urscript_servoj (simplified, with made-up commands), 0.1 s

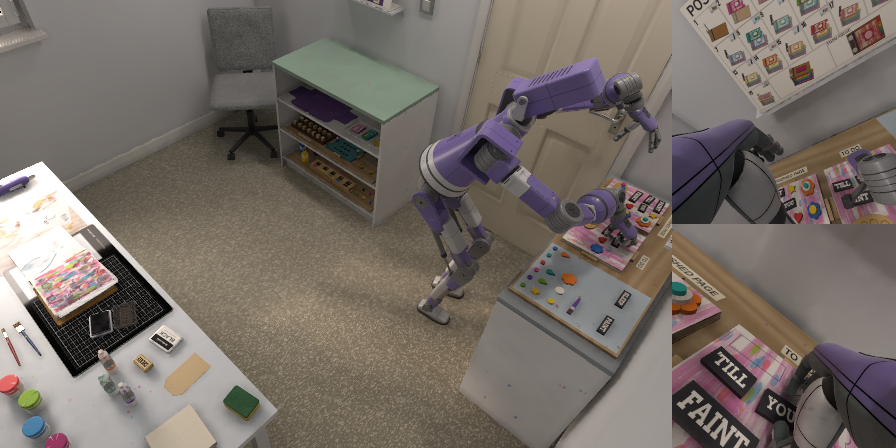R joints 97 9 -88 78 35 -77 82, 583 45 38, -6 1 -100, 99 -13 -6, 19, tips 17 23 107, 17 71 108, 7 43 71, -10 40 64. L joints 117 44 -46 118 71 -114 60, 477 162 399, 0 0 -100, -100 0 0, 96, tips 15 12 123, 21 -106 124, 4 -106 125, -13 -107 122. Torso joints 397. Base. Camera 321 -1618 1440, -37 59 -72, 84 54 1
right: servoj([1.6857, 0.1640, -1.5386, 1.3565, 0.6146, -1.3462, 1.4338])
right: rq_move(204)
right: set_thumb([0.017, 0.023, 0.107])
right: set_index([0.017, 0.071, 0.108])
right: set_middle([0.007, 0.043, 0.071])
right: set_ring([-0.010, 0.040, 0.064])
left: servoj([2.0417, 0.7633, -0.8089, 2.0661, 1.2419, -1.9970, 1.0450])
left: rq_move(0)
left: set_thumb([0.015, 0.012, 0.123])
left: set_index([0.021, -0.106, 0.124])
left: set_middle([0.004, -0.106, 0.125])
left: set_ring([-0.013, -0.107, 0.122])
set_torso([0.397])
set_base([0.000, 0.000, 0.0000])

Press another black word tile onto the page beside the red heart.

right: servoj([1.6921, 0.1576, -1.5429, 1.3530, 0.5827, -1.3485, 1.4471])
right: rq_move(203)
right: set_middle([0.007, 0.044, 0.074])
right: set_ring([-0.010, 0.041, 0.065])
set_base([0.000, 0.000, -0.0002])
